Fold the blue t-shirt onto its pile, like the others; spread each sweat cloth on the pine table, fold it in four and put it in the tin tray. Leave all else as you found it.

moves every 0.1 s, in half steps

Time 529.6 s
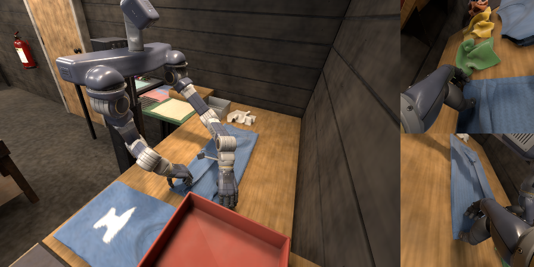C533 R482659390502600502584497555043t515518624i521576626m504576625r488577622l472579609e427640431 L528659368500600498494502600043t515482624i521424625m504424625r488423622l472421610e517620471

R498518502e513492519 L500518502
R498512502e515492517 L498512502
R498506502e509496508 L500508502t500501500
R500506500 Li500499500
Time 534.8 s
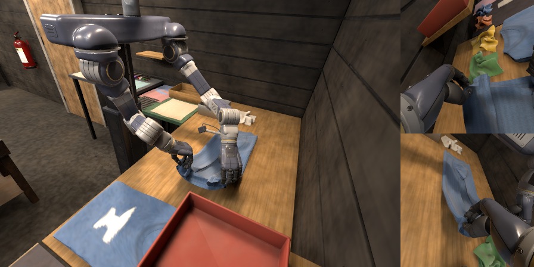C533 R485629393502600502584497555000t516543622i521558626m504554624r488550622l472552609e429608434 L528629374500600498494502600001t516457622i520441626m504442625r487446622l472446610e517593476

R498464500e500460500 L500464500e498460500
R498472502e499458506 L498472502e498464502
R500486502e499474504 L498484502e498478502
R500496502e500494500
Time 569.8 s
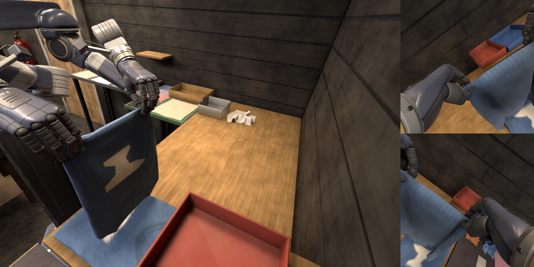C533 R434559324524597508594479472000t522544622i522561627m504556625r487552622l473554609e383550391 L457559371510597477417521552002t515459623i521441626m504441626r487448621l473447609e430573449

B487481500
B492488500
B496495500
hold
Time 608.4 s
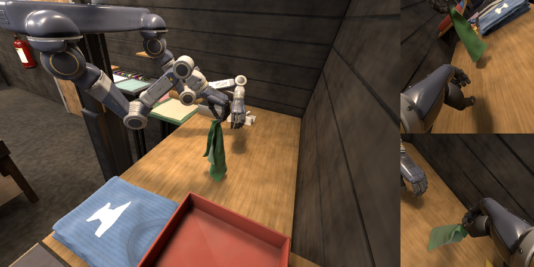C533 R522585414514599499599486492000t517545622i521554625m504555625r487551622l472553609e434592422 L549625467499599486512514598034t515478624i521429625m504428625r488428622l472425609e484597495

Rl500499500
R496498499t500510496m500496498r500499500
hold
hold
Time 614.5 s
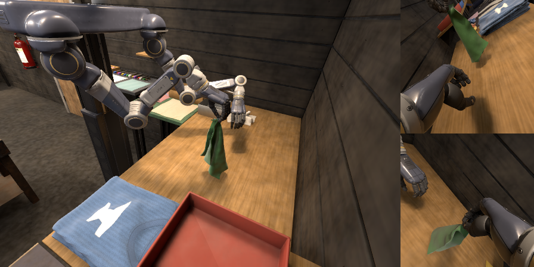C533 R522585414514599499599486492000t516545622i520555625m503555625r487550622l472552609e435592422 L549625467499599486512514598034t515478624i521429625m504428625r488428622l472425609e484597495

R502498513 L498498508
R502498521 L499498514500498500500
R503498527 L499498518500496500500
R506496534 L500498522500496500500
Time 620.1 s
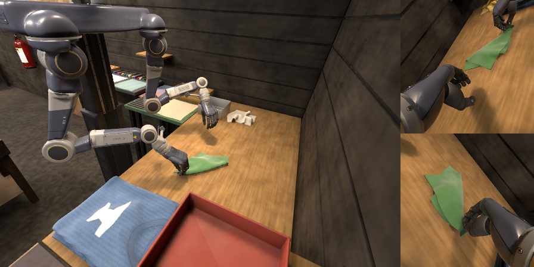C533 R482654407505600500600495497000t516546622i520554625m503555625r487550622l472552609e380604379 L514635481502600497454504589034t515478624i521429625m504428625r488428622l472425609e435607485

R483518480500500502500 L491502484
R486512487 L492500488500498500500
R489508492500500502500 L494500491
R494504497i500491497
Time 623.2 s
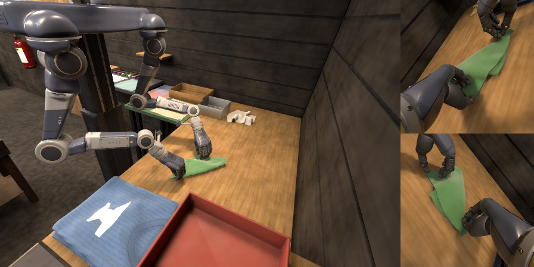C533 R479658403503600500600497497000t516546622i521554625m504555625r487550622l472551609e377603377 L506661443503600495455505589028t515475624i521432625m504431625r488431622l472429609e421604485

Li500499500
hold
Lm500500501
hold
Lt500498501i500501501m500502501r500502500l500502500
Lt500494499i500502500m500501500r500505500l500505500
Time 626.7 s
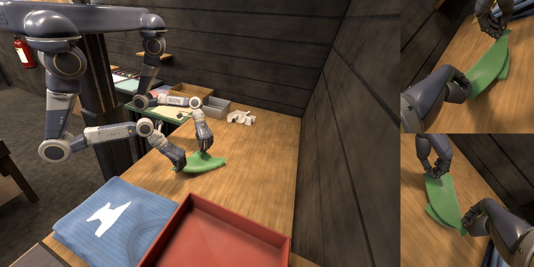C533 R480643403505600500599495489000t516545622i521554625m504555625r487550622l472551609e379604379 L507647442503600495459506591000t516454621i520445624m504444625r488447622l472445609e424605487

R512432502499498496500 L503432507498500500500t501493497i500507498
R512430502499494496500 L503430507498496500500l500501500
R514430503500492498500 L507430505498494500500t501492497m500504499r500501500
R516432501500492498500 L509430504496494499500
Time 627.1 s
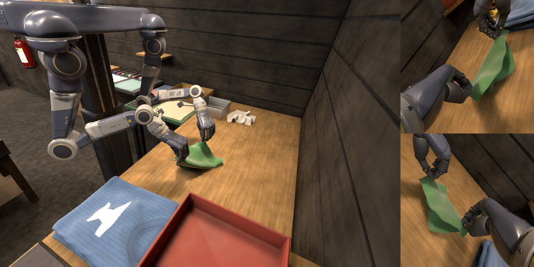C533 R483628404507600500599493492000t516546622i521554625m504555625r487550622l472551609e383606385 L509631443504600494458507590000t515453621i521445625m505446624r488448622l472446609e428606488

R518436501499492496500 L511432504496494499500i499508497
R522438500499494496500 L513434507496494499500t502492497m500502499r500501500l500501500
R525444499499494496500 L515438505496494499500t500504503i500504500m500503501r500504500l500505500
R526448501501492496500 L520442504498492500500r500500499l501500500
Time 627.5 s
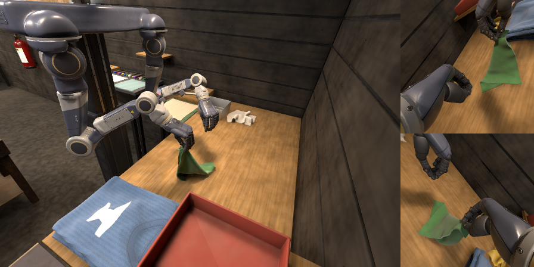C533 R488616403510599500599490497000t516546622i521554625m504555625r487550622l472551609e393608394 L511618444505600491454510588000t515453621i521445625m504446624r488449622l472447609e437607489

R535452499501492496500 L526446503496494497500t500504502m500501500l501499500
R535460497499494496500e555494552 L526456503496496497500t501495498i500505498m500502498r500498500
R519480498 L514476503t501495498m500502499
Lt501497499i500503499m500501500
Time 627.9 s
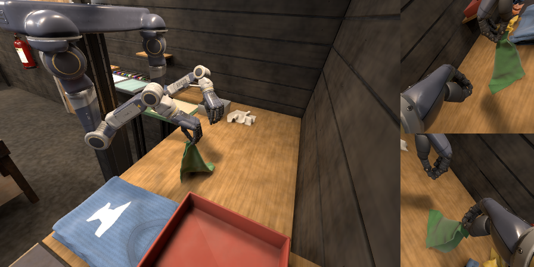C533 R496606403513599500599487502000t516546622i521554625m504555625r487550622l472551609e403607403 L517608444506599490451512586000t515456623i521447626m504448625r488449622l473447609e446608490

hold
hold
hold
hold
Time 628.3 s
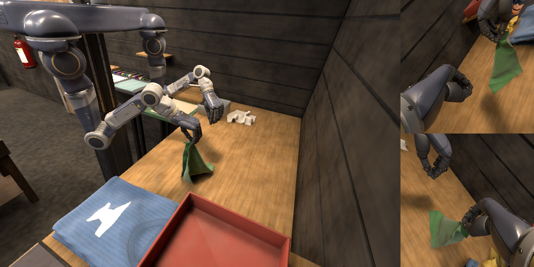C533 R495606403513599500599487502000t516546622i521554625m504555625r487550622l472551609e403607403 L517608444507599490451512586000t515456624i522447626m504448625r488449622l473447609e446608490

hold
hold
hold
hold
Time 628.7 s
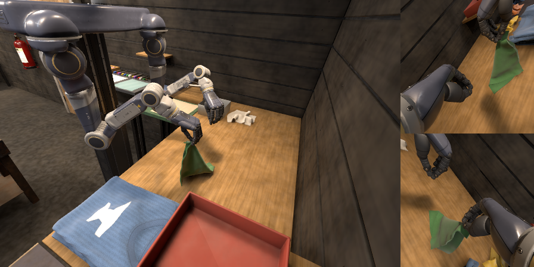C533 R496606403513599500599487502000t516546622i521554625m504555625r487550622l472551609e403607403 L517608444506599490451512586000t515456624i522447626m504448625r488449622l473447609e446608490

hold
hold
hold
hold
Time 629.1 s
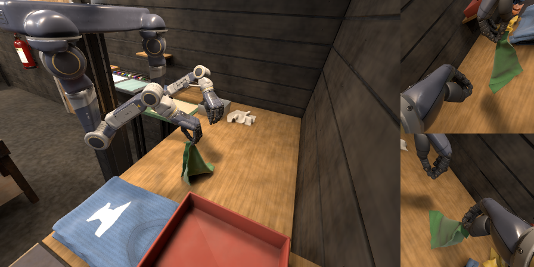C533 R495606403513599500599487502000t516546622i521554625m504555625r487550622l472551609e403607403 L517608444506599490451512586000t515456624i522447626m504448625r488449622l473447609e446608490

hold
hold
hold
hold
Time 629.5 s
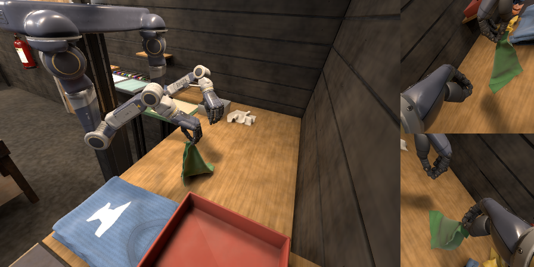C533 R495606403513599500599487502000t516546622i521554625m504555625r487550622l472551609e403607403 L517608444506599490451512586000t515456624i522447626m504448625r488449622l473447609e446608490

hold
hold
R500492502 L499498504t501498500
R501482504500502500500 L500498508t500502500i499501499m500499500r500497500l500497500
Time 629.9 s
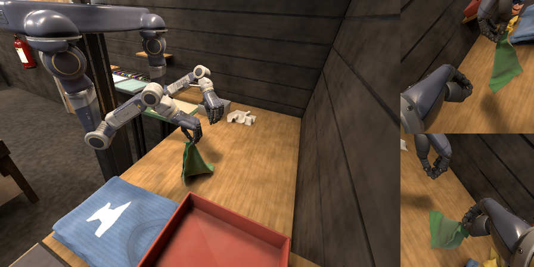C533 R495606403513599500599487502000t516546622i521554625m504555625r487550622l472551609e403607404 L517608444506599490451512586000t515456624i522447626m504448625r488449622l473447609e446608490

R503474507 L504500513t500508501i500495500m500493500r500492500l499492500
R506468509500504500500 L505500517500502500500t500506501i500497500m500496500r500495500l500495500
R508464512500506500500 L504500521t500510500i500492500m500491500r500491500l500494500
R509458516500506498500 L506502524500502500500t500504500i500497500m500497500r500497500
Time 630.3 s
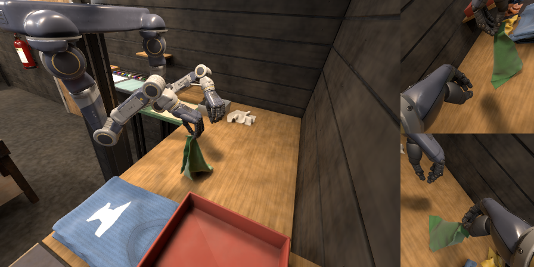C533 R497599405513599500599487499000t516546622i521554625m504555625r487550622l472551609e410605409 L518608448506599490451512587006t515464625i521443626m504442625r488442622l472441609e447608490

R513454519500506498500 L507502528500502500500t500508500i500492500m500492500r500492500l500493500
R514456523500506500500 L508502532502502500500t500503500i500497500m500497500r500497500l500496500
R517464526500508500500 L508504532502504500500t500507500i500493500m500493500r500493500l500492500
R519470528498506498500 L510504533t501503500i500497500m500498500r500498500l500497500
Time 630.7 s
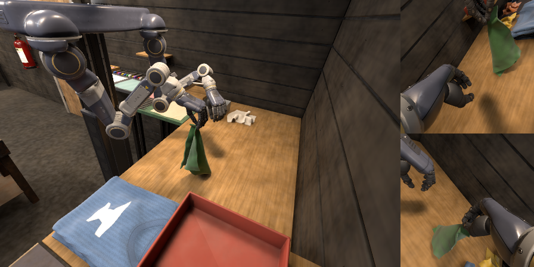C533 R501590410513599499599487494000t516546622i521554625m504555625r487550622l472551609e419601416 L521609455506599490453512588019t514470624i521436625m504436625r488435622l472434609e449608491

R521478531498504498500 L508504532500502500500t501507500i500493500m500494500r500494500l500493500
R522484533 L506504532500502500500t500503500i500497500m500497500r500497500l500497500
R523486537 L506504530t500507500i500494500m500493500r500493500l500493500
R525488540e519482528 L508504532502502500500t500503500i500498500m500497500r500497500l500497500
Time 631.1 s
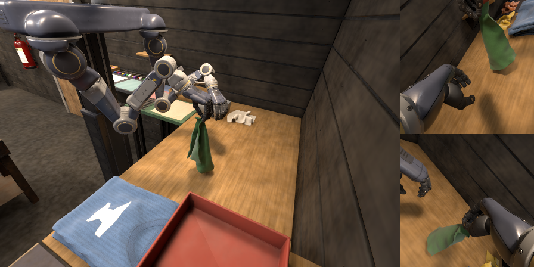C533 R507586417514599498599486492000t516546622i521554625m504555625r487550622l472551609e424598421 L523610462506599490454512588031t515476624i521430625m504430625r488429622l472427610e450607491

R528490542e517480528 L508504530502504500500t500507500i500494500m500494500r500494500l500494500
R530490545 L508504532
R530492547 L506504532500502500500
R528492546 L506504530500504500500t500501500
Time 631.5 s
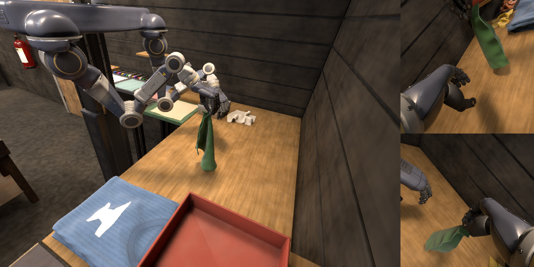C533 R513585426514599498599486492000t516546622i521554625m504555625r487550622l472551609e428593427 L525611469505599490456511589043t515482624i521424626m504424625r488424622l472422610e453607492

R530492547 L506506530
R530494547 L506506532500502500500
R527496548 L506506532500504500500
R527498548 L506506530502506500500
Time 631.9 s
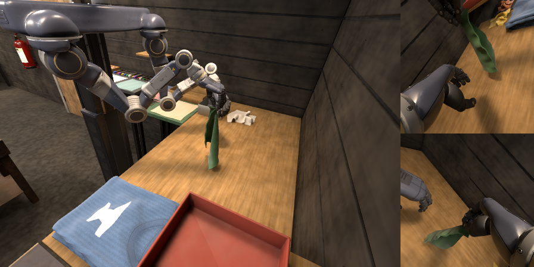C533 R521584438514599498599486492000t516546622i521554625m504555625r487550622l472551609e432589431 L527613477505599490459511591044t515483624i521424626m504424625r488423622l472421610e456607494

R529500549 L506508530
R530500553 L506508532500504500500
R530502557 L506508532500506500500
R530504557e516470523 L506508532
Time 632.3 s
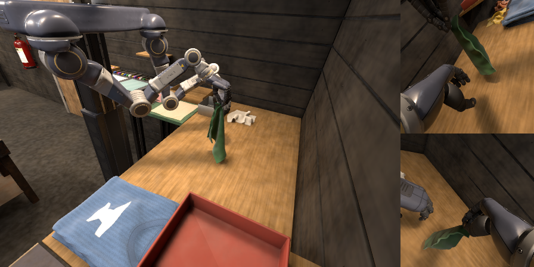C533 R528584450514599498599486492000t516546622i521554625m504555625r487550622l472551609e435584435 L529615484504599490462511592044t515483624i521424626m504424625r488423622l472421610e459606496

R527506550 L506508532500504500500
R522506543 L506510530500504500500
R513510527 L506510530500504500500
R500518510 L504510529500504500500
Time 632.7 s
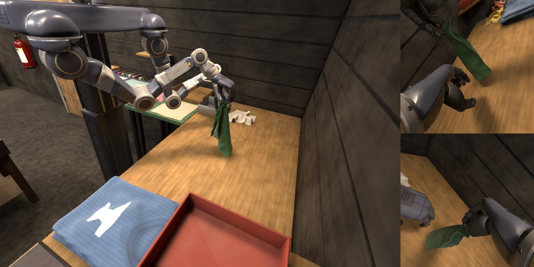C533 R534586460514599498599486492000t516546622i521554625m504555625r487550622l472551609e438579438 L531618491503599490465511593044t515483624i521424626m504424625r488423622l472421610e462605498

R487532495 L504510529502504498500
R474544485 L504510531502506498500
R468542477 L502510531500506500500
R467532471 L502510531500504500500
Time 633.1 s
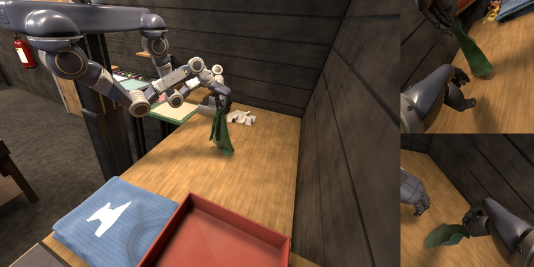C533 R531594458514599498599486492000t516546622i521554625m504555625r487550622l472551609e433586434 L533620497504599490469511594044t515483624i521424626m504424625r488423622l472421610e464604501

R466528467 L502512529500504500500
R465526463 L502512529500504500500
R465526463 L502510531500504500500
R466528465 L500510531502504500500
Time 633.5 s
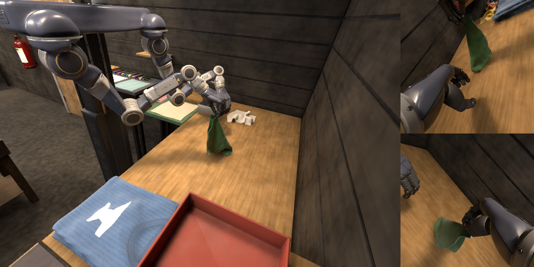C533 R524600451515599499599485492000t516546622i521554625m504555625r487550622l472551609e426593428 L534623504503599489472511595044t515483624i521424626m504424625r488423622l472421610e467603503

R468532467 L498510532
R469532470 L496510532500502498500
R469534470 L494510531
R469536470e466520475 L491510527
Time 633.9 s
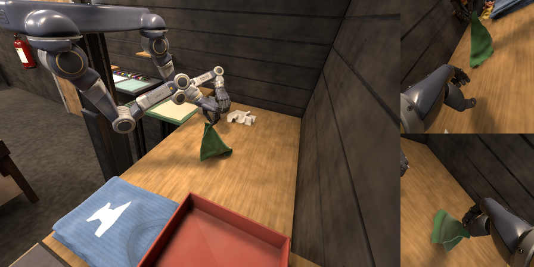C533 R516609443515599499599485492000t516546622i521554625m504555625r487550622l472551609e418600421 L534626512503599490474511596044t515483624i521424626m504424625r488423622l472421610e468602506

R469536470 L488510512502498500500
R469534472 L484510497502494500500
R469536472 L479510482502492500500
R471536470 L475508473504492501500
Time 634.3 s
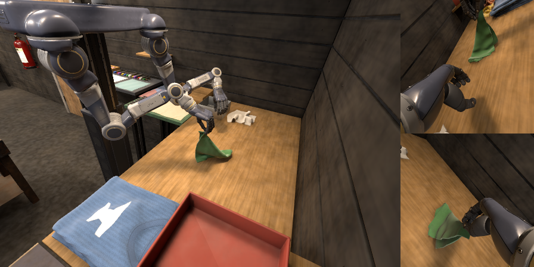C533 R510617437514599498599485492000t516546622i521554625m504555625r487550622l472551609e410604414 L531629512503600491470510595044t515483624i521424626m504424625r488423622l472421610e465603504

R471536470 L474508466504492501500
R469536470502500502500 L474508464502492500500
R469536470 L476506465502494500500
R471536470500498502500 L480506468502494500500
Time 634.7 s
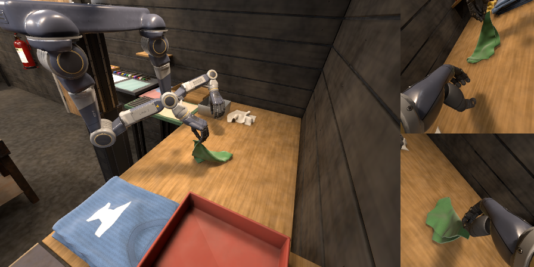C533 R504625430513599499599487492000t516546622i521554625m504555625r487550622l472551609e403607405 L526631505503600493465507593044t515483624i521424626m504424625r488423622l472421610e457606498

R471536472 L484506468
R471536470500498502500 L483506470500498502500
R471536472 L483506470
R473536470502500502500 L482506468502498500500
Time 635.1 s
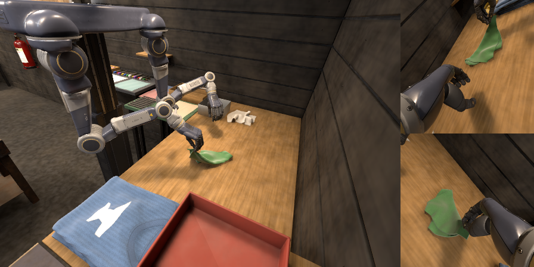C533 R499632425512599499599488494000t516546622i521554625m504555625r487550622l472551609e396608396 L523632499502600494462506592044t515483624i521424626m504424625r488423622l472421610e452607494

R471536472501498504500 L482504468
R469536470 L483504470500498500500
R471536470500498502500 L483506470500496500500
R471536470t501510496r500499500 L484506468
